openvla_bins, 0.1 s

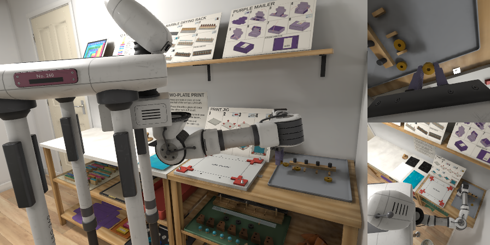R 457 186 1092, 8 97 23, -66 22 -72, 27. Base. Camera 1326, -7 -97 -23

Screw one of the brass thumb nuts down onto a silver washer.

115 123 139 127 105 122 1 128 128 128
